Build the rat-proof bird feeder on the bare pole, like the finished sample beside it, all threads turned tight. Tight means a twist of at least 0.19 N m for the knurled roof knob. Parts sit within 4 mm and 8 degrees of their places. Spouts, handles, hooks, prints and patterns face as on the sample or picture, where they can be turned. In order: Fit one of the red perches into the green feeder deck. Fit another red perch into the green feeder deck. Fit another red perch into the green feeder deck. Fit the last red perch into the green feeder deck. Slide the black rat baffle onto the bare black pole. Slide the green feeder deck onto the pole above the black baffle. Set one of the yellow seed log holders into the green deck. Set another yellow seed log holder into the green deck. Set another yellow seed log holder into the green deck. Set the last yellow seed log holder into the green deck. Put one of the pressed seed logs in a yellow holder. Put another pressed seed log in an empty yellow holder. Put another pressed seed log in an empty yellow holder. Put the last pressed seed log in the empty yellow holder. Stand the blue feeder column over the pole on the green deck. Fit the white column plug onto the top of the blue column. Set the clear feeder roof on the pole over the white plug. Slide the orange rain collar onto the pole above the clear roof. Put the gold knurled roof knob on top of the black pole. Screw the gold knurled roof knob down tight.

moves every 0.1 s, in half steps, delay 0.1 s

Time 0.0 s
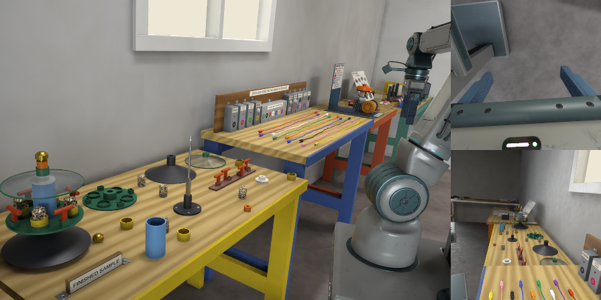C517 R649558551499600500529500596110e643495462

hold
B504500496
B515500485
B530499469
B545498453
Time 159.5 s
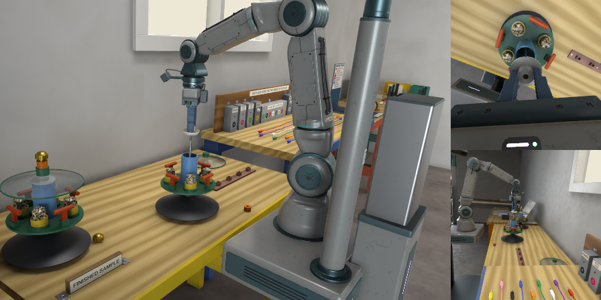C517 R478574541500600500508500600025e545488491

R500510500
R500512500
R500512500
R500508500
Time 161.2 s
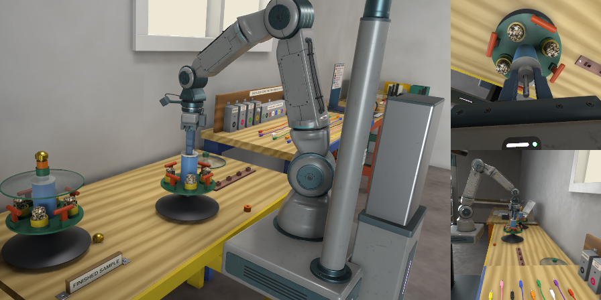C517 R478593541499600500508500600025e537490493

R500510500
R500514500
R500518500
R500520500
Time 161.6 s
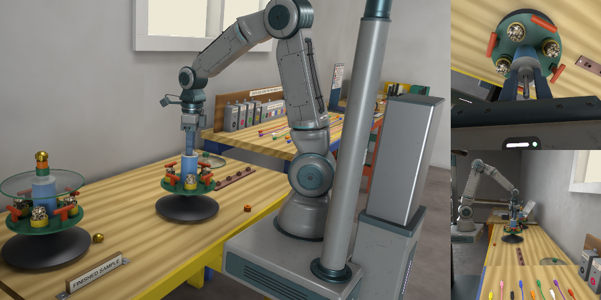C517 R478593541499600500508500600025e536490494

R500520500
R500524500
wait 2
R499514502
R499504502500500500510
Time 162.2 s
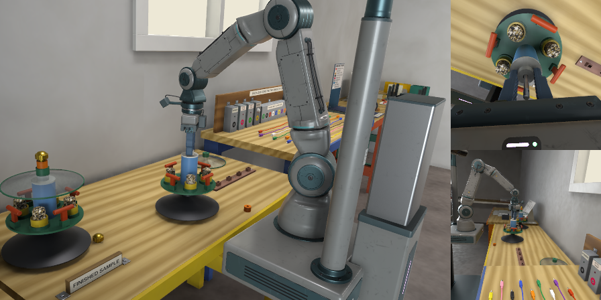C517 R478594541499600500508500600025e536490494

R499502502500500500509
R502494501
R503478499
R499458502
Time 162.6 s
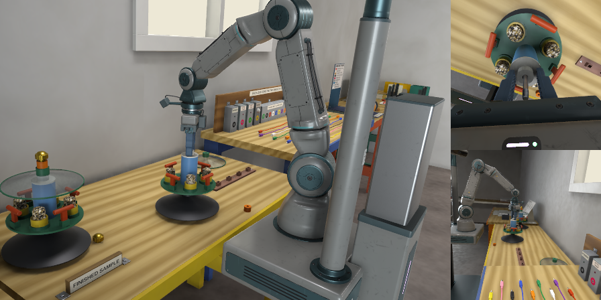C517 R478594541499600500508500600034e536490494

R498424506501506503500
R496400511501510503512
R498400525501512504500
R498424539501514504500
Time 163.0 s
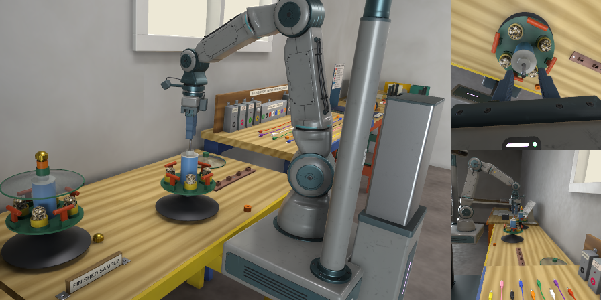C517 R478578542498600501512500599046e542488492

R496466562501516504500
R495506578501518504500
R494548595500522506500
R497574604503526509500
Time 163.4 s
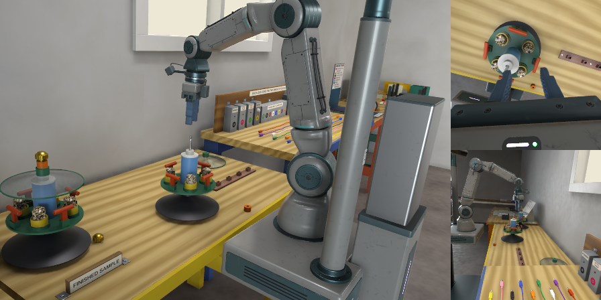C517 R477573555495600502523500597046e541489494

R501582612505530510500
R505578618505532510500
R508570621505534510500
R510566623507536511500
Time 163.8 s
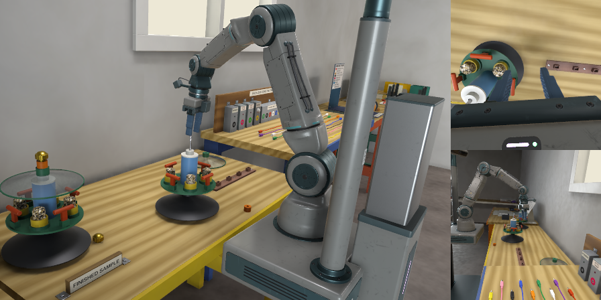C517 R477588578489599505543500590046e528495505

R513560626509536511500
R514558629509536511500e458552575
R517554632509536511500e464558577
R518552630509534509500
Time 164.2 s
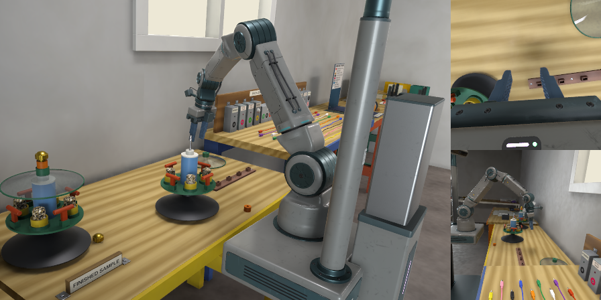C517 R479600603484598513563500577046e520504520

R520550631510534508500
R519548633510532508500
R519550633510530508500
R519550633508528507500
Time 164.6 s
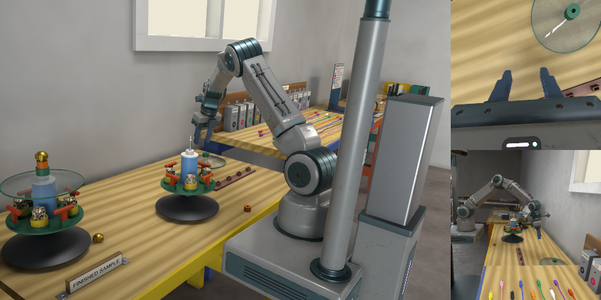C517 R483609629483596523579499561046e515517536

R520552631509526505500
R517554626507522504500
R515552608507518504500
R509546587505512504500
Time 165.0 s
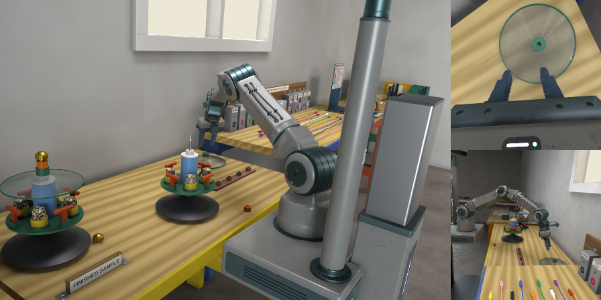C517 R487620654485594529588500547046e515537553

R503536556
R498528531
R498516512
hold
